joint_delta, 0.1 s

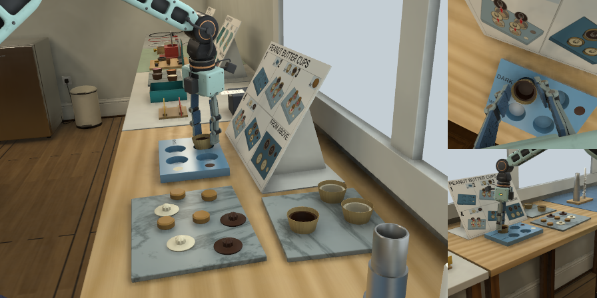R joints -21 49 -14 72 22 57 -15, 638 178 59, 5 15 -99, 28 -95 -13, 55. Torso joints 321. Camera 149 -833 436, 44 82 -36, 87 -49 -5

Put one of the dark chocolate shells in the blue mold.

R501504502502501493498499
